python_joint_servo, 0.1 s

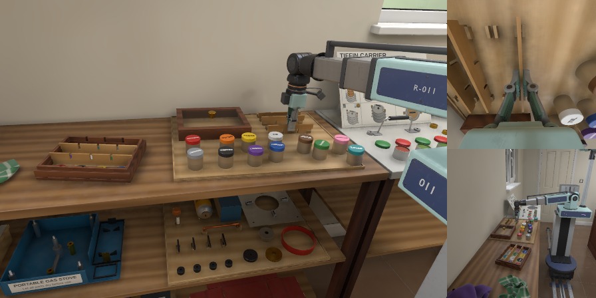R joints 81 83 76 104 0 -83 -78, 145 -626 35, 0 1 -100, 7 100 1, 4. Torso joints 675. Base. Camera 641 278 487, -23 -84 -49, -97 24 4
arm.servo_j([1.421, 1.442, 0.076, 0.104, 0.005, -1.447, -1.357])
arm.gripper.move(0.004)
torso.move(0.675)
base.move(0.000, 0.000, 0.000)

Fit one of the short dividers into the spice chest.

arm.servo_j([1.421, 1.479, 0.075, 0.102, 0.005, -1.485, -1.358])
arm.gripper.move(0.000)
